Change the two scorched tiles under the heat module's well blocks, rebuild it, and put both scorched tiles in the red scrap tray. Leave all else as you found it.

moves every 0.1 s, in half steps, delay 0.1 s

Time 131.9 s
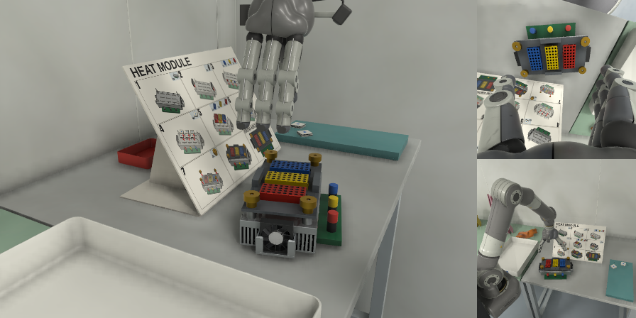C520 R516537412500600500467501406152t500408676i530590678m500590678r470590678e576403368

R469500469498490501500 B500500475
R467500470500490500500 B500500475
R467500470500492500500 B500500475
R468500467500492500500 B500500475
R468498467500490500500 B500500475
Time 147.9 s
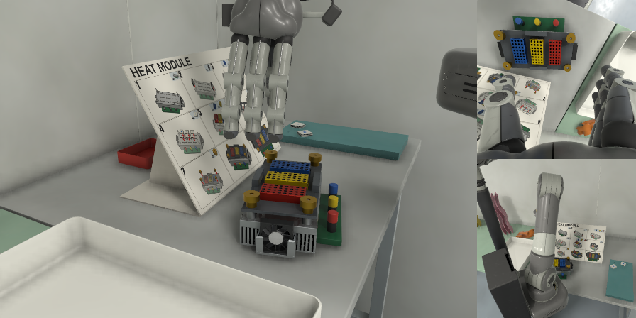C520 R509537401500600500477500403152t500408676i530590678m500590678r470590678e581400411

R513498529502508499500 B504500524
R513500529502510499500 B504500524
R514500529500510500500 B504500524
R514500527500510500500 B504500524
R513500529500510500500 B504500524
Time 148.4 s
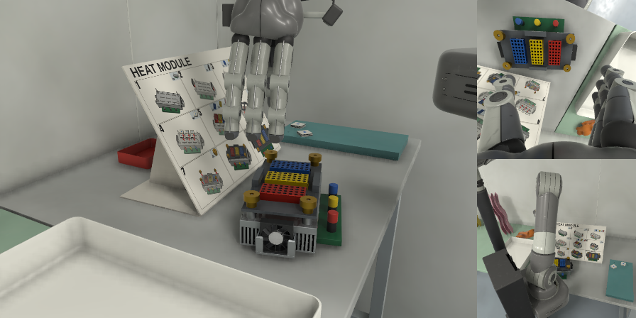C520 R510537401500600500477500403152t500408676i530590678m500590678r470590678e580399410

R513500529500508500500 B504500523
R512500528500508500500 B504500523
R512500528500510500500 B504500522
R513500525500510500500 B504500522
R514500527500508500500 B504500521
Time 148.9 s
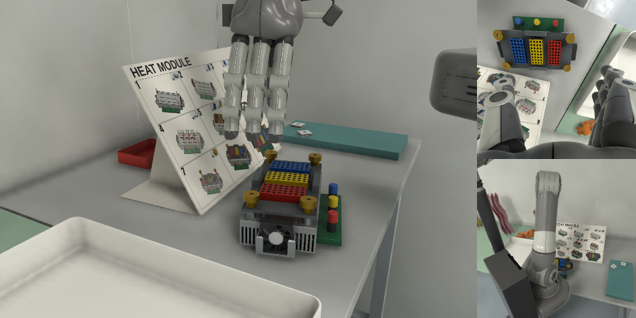C520 R509537401500600500477500403152t500408676i530590678m500590678r470590678e580398410

R512498528500508500500 B503500521
R511498526500508500500 B503500521
R510500524502508499500 B504500520
R510500524502508499500 B504500519
R510500524499508498500 B503500519
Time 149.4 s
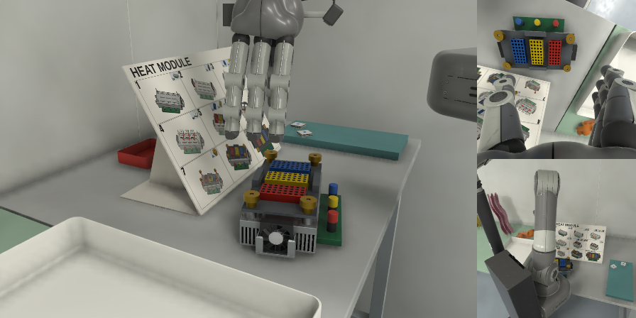C520 R509537401500600500477500403152t500408676i530590678m500590678r470590678e579397409

R512500523500508500500 B503500518
R511500521500506500500 B503500517
R509500522500506500500 B503500517
R509500522500508500500 B503500516
R510500520500506500500 B502500515
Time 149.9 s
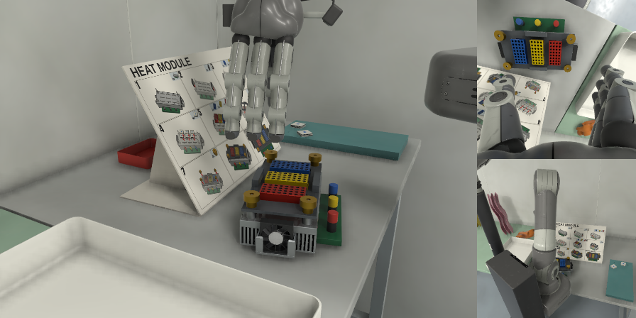C520 R510537401500600500477500403152t500408676i530590678m500590678r470590678e578397408

R508500521500506500500 B502500515
R507500519500506500500 B502500514
R506500517500506500500 B502500513
R508500516500506500500 B502500512
R508498516 B502500511
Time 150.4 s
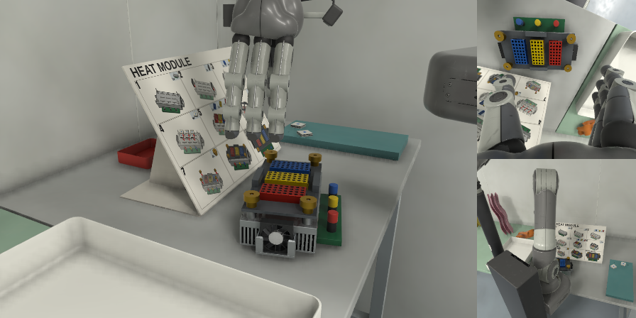C520 R510537401500600500476500403152t500408676i530590678m500590678r470590678e578396408

R506500517502504499500 B502500510
R505500515502506499500 B502500510
R505500511500504500500 B502500509
R505498511500504500500 B501500508
R504500512 B501500507
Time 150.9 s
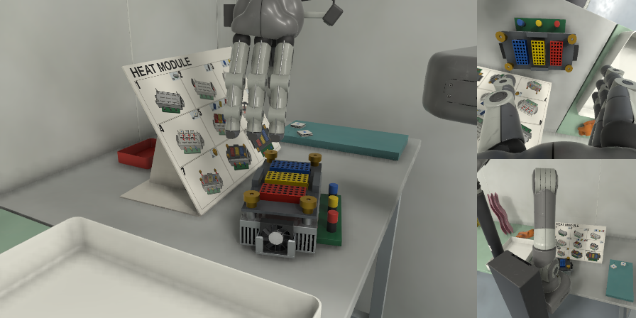C520 R510537402500600500476500403152t500408676i530590678m500590678r470590678e578396407

R504500512500502500500 B501500506
R503500510500502500500 B501500505
R504500507500504500500 B501500504
R503500505 B501500503
R501500506 B500500503
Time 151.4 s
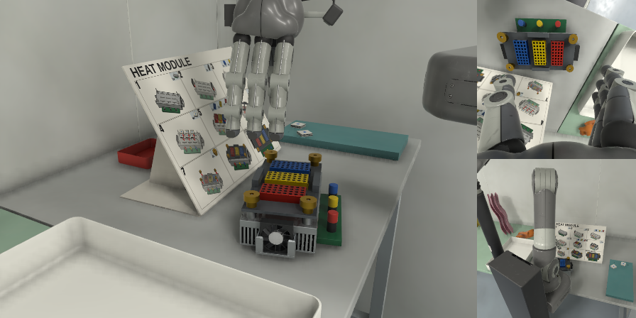C520 R510537403500600500475500403152t500408676i530590678m500590678r470590678e578396407

R501500506
R502500504500502500500
R502500504
hold
hold
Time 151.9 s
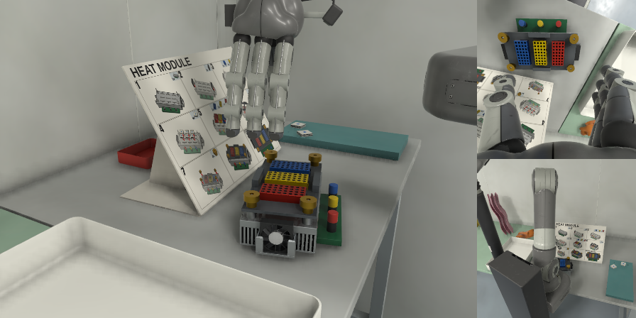C520 R510537404500600500475500403152t500408676i530590678m500590678r470590678e578396407

hold
R495508494500524500500t500508500i500492500m500492500r500492500
R491516487500548500500t500512500i500488500m500488500r500488500
R487522482500566500500i500489500m500489500r500489500
R486524480500578500500t500509499i500490499m500490499r500490499
R485528479500582500500t500507499i500489499m500489499r500489499
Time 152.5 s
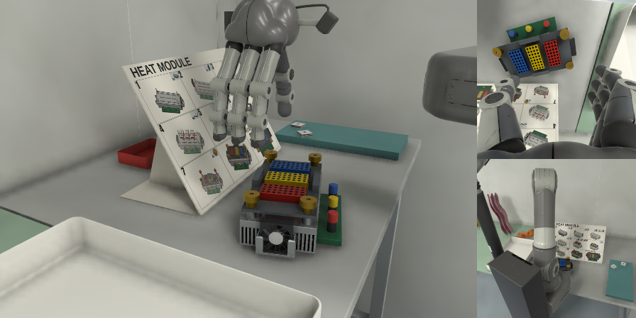C520 R508541401500600500439500421136t500419676i530578679m500578679r470578679e572398407

R486534476501584502500t500507500i500489500m500489500r500489500
R486542476501584502500t500507500i500488500m500488500r500488500
R487554478500582500500t500507500i500487500m500487500r500487500
R486566480498576501500t500508500i500488500m500488500r500488500
R489564488499550503500t500509499i500488500m500488500r500488500
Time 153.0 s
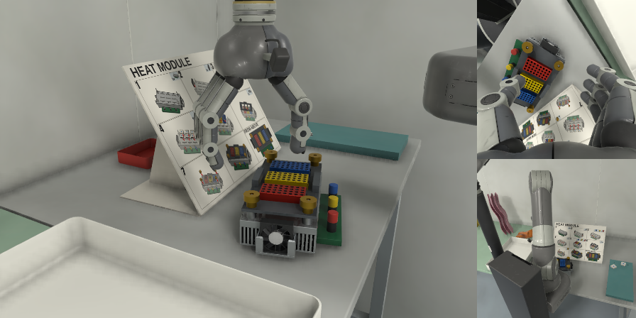C520 R504553395501600500401501488107t500429676i530560678m500560678r470560678e558404402

R497550495501522502500t500509499i500488500m500488500r500488500
R501526497501508502500t500510500i500488500m500488500r500488500
R502508499t500510500i500488500m500488500r500488500
Rt500511500i500488500m500488500r500488500
Rt500511500i500488500m500488500r500488500
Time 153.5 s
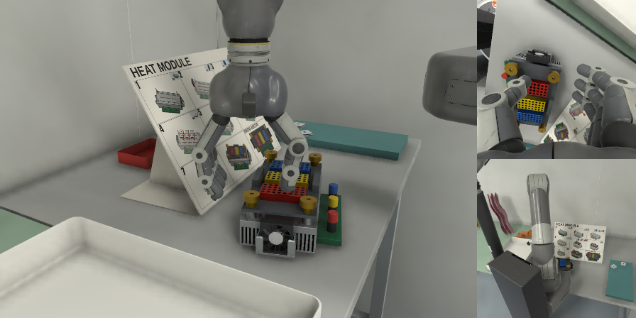C520 R503562393500600500400500506078t500442676i530542678m500542678r470542678e552407401

Rt500512500i500488500m500488500r500488500
Rt500512500i500488500m500488500r500488500
Rt500512500i500488500m500488500r500488500
Rt500512500i500488500m500488500r500488500
Rt500512500i500495500m500495500r500495500
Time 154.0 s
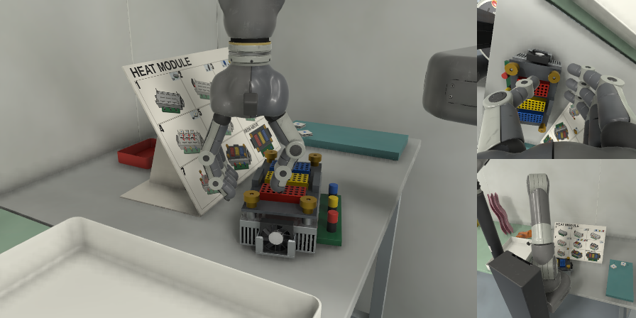C520 R503562393500600500400500506044t500458676i530525678m500525678r470525678e552407401

Rt500512500i500495500m500495500r500495500
Rt500512500i500497500m500497500r500497500
Rt500512500
Rt500503499i500498499m500498499r500498499
Rt500512496i500493498m500493498r500493498
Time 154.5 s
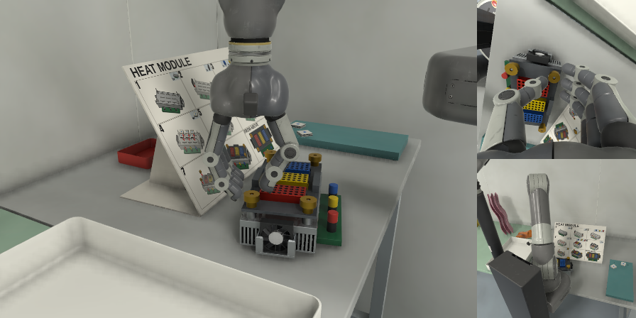C520 R503562393500600500400500506021t500474676i530518678m500518678r470518678e552407401

Rt500505500i500499500m500499500r500499500
Rt500511497i500495499m500495499r500495499
Rt500499502i500503501m500503501r500503501
Rt500499502
Rt500498502
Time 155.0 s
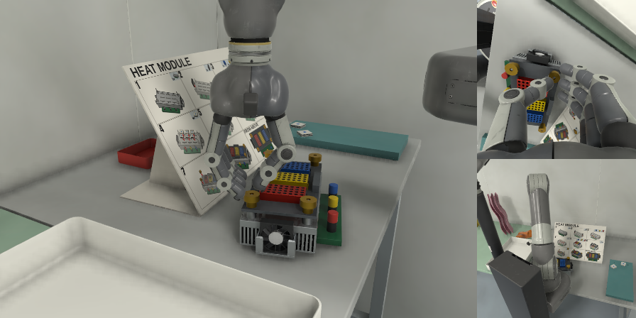C520 R503562393500600500400500506010t500482674i530515677m500515677r470515677e552407401

Rt500499501
hold
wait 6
R502510499
R505520497
R504522498
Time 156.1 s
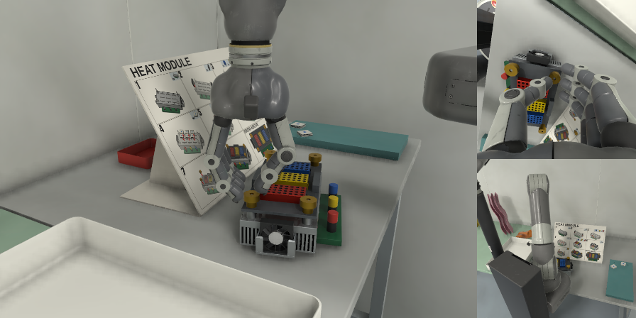C520 R504564393500600500400500506013t500481676i530517678m500517678r470517678e550408401

R503518501
R500518500
hold
Rt500498502
Rt500498502
hold
R500514500500486500500t500497502
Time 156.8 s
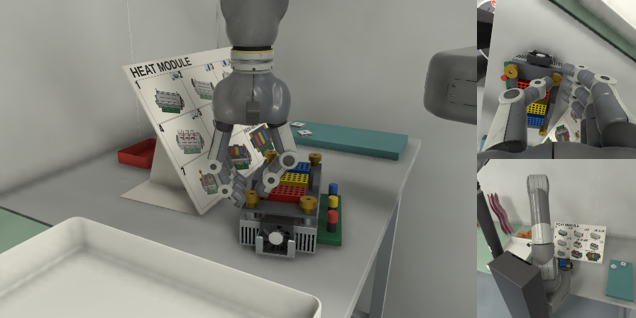C520 R504564393500600500400500506014t500481675i530517678m500518678r470517678e550408401

R500508500500446500500
R500504500500412500500m500498500
R501504502498400501500t500497502
R499504503498396501500t500498502
R499504503500396500500
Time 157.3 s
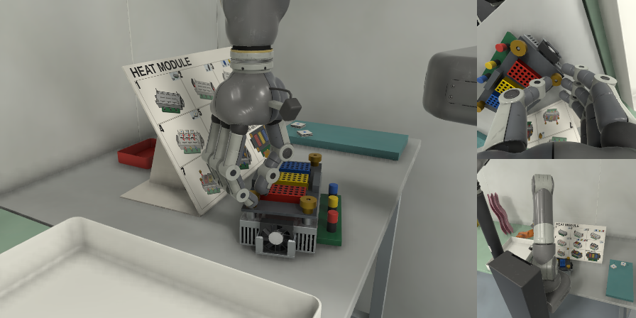C520 R504564393500600500424500436017t500478677i530517678m500519678r470517678e550409408

R500504500500396500500
R502504499500396500500t500501500m500497499
R501504502500396500500t500502500
R501504502500396500500m500496499
R501504502500396500500t500503499
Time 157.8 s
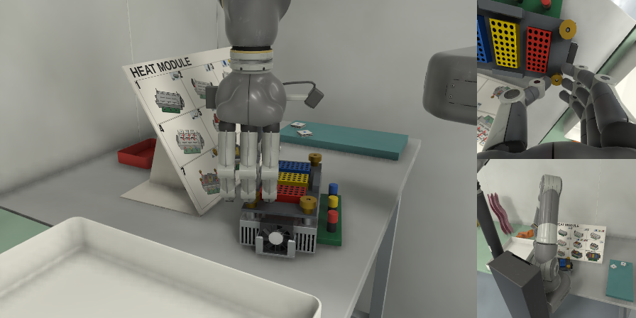C520 R504564393500600500511500401018t500478677i530517678m500520678r470517678e550412418

R502502504500396500500m500495499
R502504504500396500500
R502504504500396500500t500503499m500494499
R502502504500410500500t500503498
R500498504502450499500m500493498
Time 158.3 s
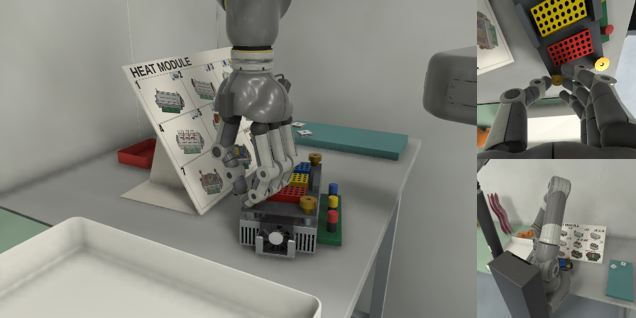C520 R504564392500600499587500451018t500479677i530517678m500520679r470517678e551415428

R500494504502490499500t500503498m500492498
R499490503500524500500
R499488503501552502500m500493498
R498492501500582500500t500499501
R497496499500602500500m500497499
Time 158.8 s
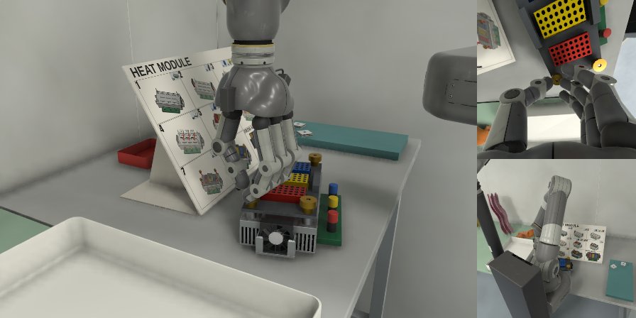C520 R504562393500600500568500426009t500482675i530517678m500514677r470517678e552413425

R498500501500608500500m500502500
R501500502500608500500m500504501
R501498502500610500500m500504501
R502500499500610500500m500503501
R500500500500608500500
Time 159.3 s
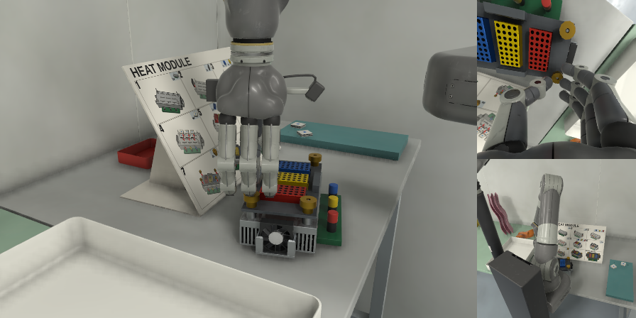C520 R504562393500600500470500405013t500480676i530517678m500517678r470517678e552409414

R500500500500608500500
R500498500500610500500
R500500500500610500500
R500500500500608500500
R500500500500608500500
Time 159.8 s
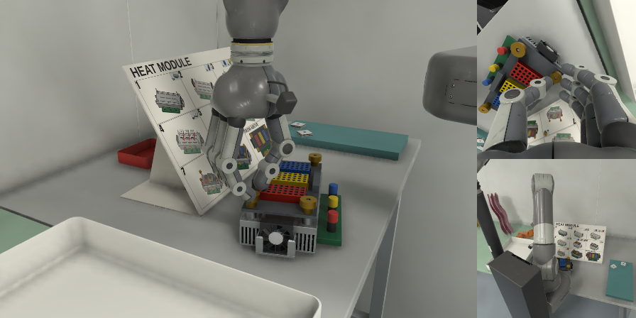C520 R504562393500600500402500478014t500480676i530517678m500517678r470517678e552407404

R500500500500608500500
R500500500500608500500
R500500500500610500500
R502500499500610500500
R502500499500608500500
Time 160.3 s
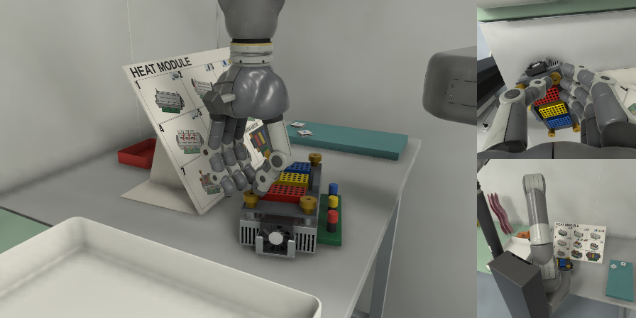C520 R504562393500600500433500574014t500480676i530517678m500517678r470517678e552407394

R501500502500608500500
R501500502500608500500
R500500500502608499500
R500500500502608499500
R500500500500608500500
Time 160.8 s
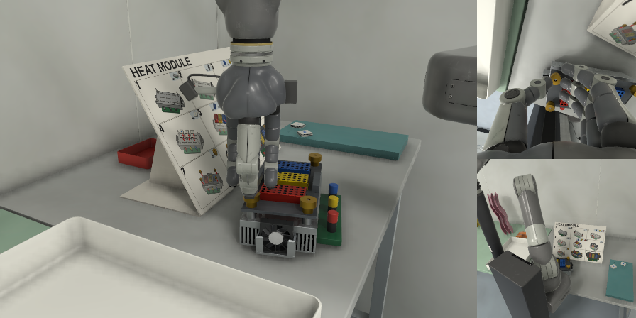C520 R504562393500600500531500595014t500480676i530517678m500517678r470517678e552407384

R502500499500608500500
R502500499500608500500
R500500500503608501500
R500500500502610499500
R500500500500610500500
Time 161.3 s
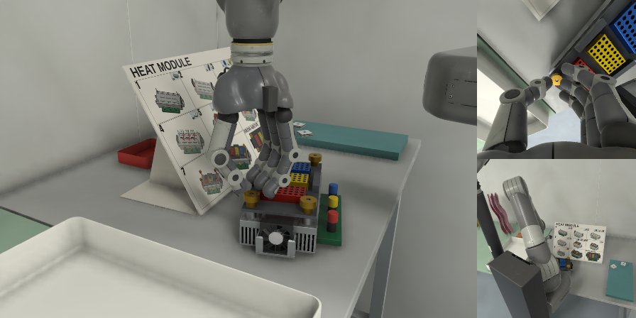C520 R504562393500600500598500521014t500480676i530517678m500517678r470517678e552409372

R500500500500608500500
R500500500500608500500
R500502500500594500500
R500514500502552499500
R501520502502516499500
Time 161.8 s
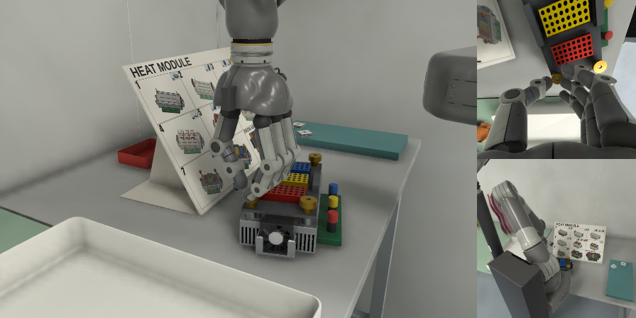C520 R504563393500600500579500439014t500480676i530517678m500517678r470517678e551414361

Re492510493
hold
hold
R499510503501450502500m500502502
R499510503501402502500
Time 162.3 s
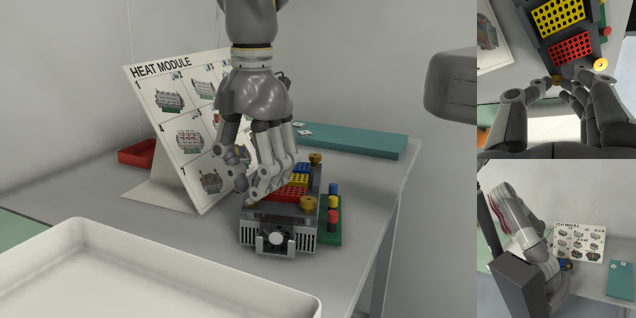C520 R504564392500600500587500450013t500480676i530517678m500516676r470517678e551414362

R499508503501386502500m500502503
R497508504500384500500m500503503
R497510504500382500500m500503504
R497510504501382502500
R497510504499384503500m500504504
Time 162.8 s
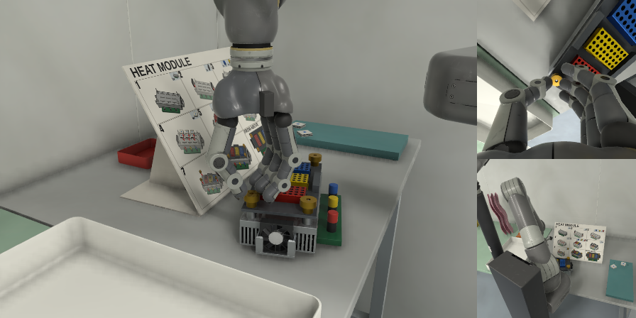C520 R504564393501600500585499553012t500480676i530517678m500516677r470517678e551410375

R498510501498384501500m500505504
R496510500498382501500m500506504
R497510499499384503500m500507504
R498510501499384503500m500508504
R498510501500382500500t500501499
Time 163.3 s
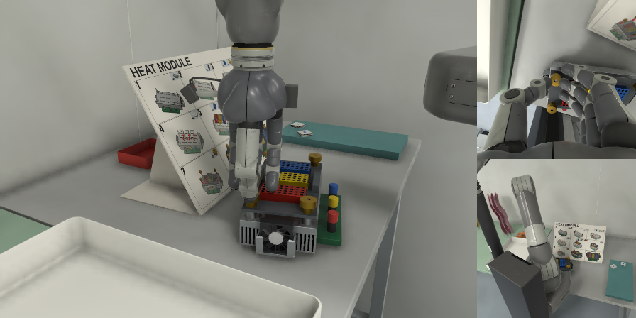C520 R504563393500600501493499600011t500480676i530517678m500514677r470517678e551408386

R498510501499384498500m500509504
R498510501497384499500m500510505
R498510501498384501500m500511505
R500508500498384501500
R499504503500384500500m500497498
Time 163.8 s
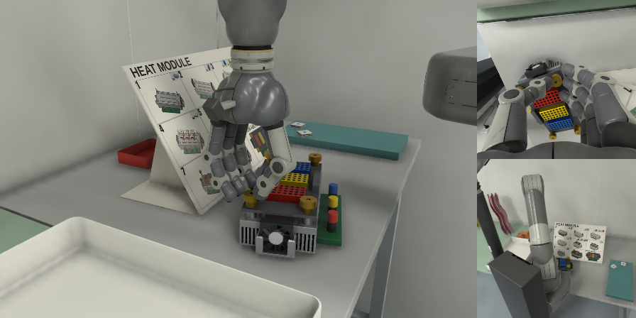C520 R504564392500600500409500541020t500481675i530517678m500524682r470517678e550408397

R498504505500384500500m500494497
R497504504500384500500t500500501m500494497
R499504503500384500500
R499504503500384500500t500499501m500497498
R496504502498384501500m500496498
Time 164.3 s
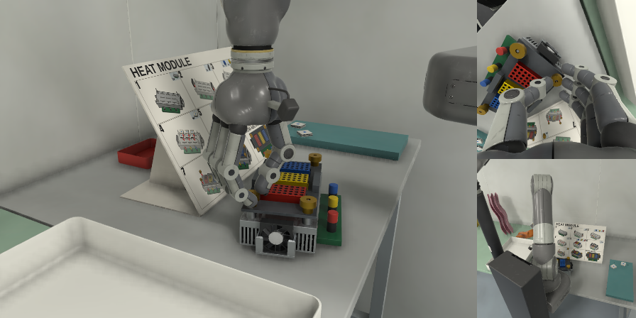C520 R504564393501600500421501439016t500481675i530517678m500521679r470517678e550409407

R496504502498384501500t500499502m500495498
R496504502498382501500t500499502
R498502501500382500500t500499502m500494498
R498502501501384502500t500499501
R499504503499388503500m500493497
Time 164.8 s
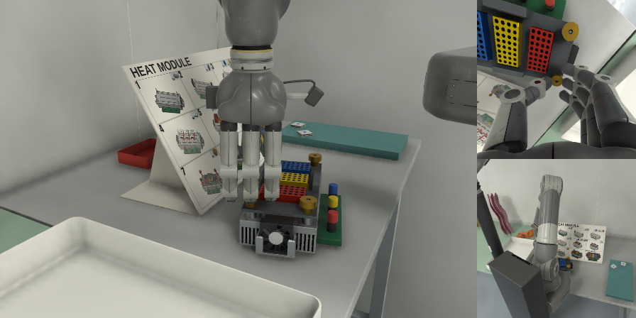C520 R504564393500600500518500402018t500479677i530517678m500521679r470517678e550412418

R499502503498388501500m500492497
R499502503500388500500t500501499
R499502503500392500500m500491497
R499498503500428500500t500502499
R497494504500472500500
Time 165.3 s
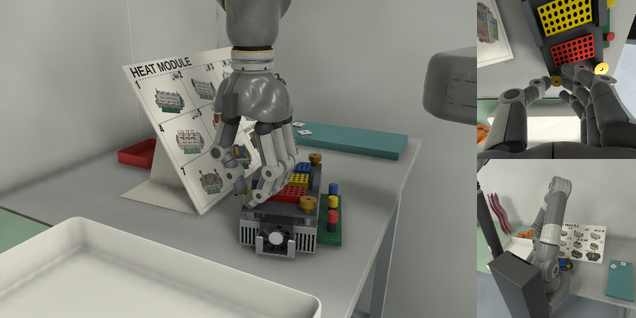C520 R504564392500600500589499454018t500478677i530517678m500520678r470517678e551416428

R497490504501510502500t500503499m500491497
R496486502501538502500m500491498
R496488502501568502500
R496494502500594500500t500501500m500495499
R500498500500606500500t500499500m500504501
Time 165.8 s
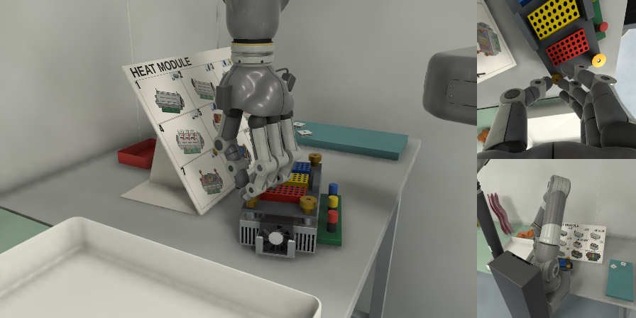C520 R504562393500600500558500419007t500481676i530517678m500511676r470517678e552412423

R500500500500608500500t500499500m500507502
R500498500500610500500
R500498500500610500500
R500500500500608500500
R500500500500608500500
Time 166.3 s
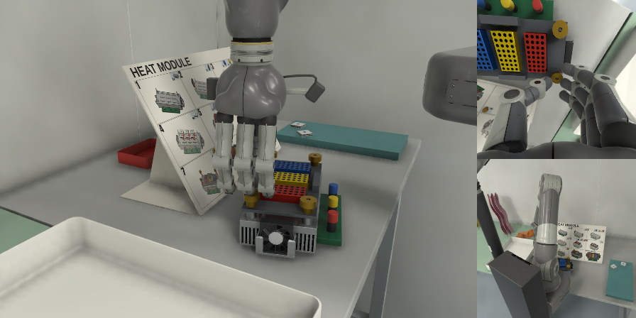C520 R504562393500600500459500409014t500480676i530517678m500517678r470517678e552409413

R500500500500610500500
R500500500500610500500
R500500500500608500500
R500500500500608500500
R500500500500608500500
